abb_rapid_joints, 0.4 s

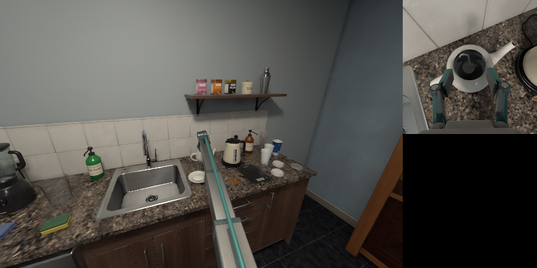R joints 11 103 212 247 -9 -61 -167, 1070 -236 157, 63 -26 -73, -39 -92 0, 63. Torso joints 536. Base. Camera 43 139 659, 89 -31 -32, -33 -94 0
MoveAbsJ [11.3,103.1,212.0,246.9,-8.9,-61.2,-167.4], vmax, fine, tool0;
g_MoveTo 62.5;
Set_torso [535.7];
Set_base [0.0,0.0,0.0];

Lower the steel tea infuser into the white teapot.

MoveAbsJ [10.7,108.2,196.6,230.8,-9.0,-66.4,-167.5], vmax, fine, tool0;
g_MoveTo 96.0;
Set_base [-0.1,0.0,0.0];
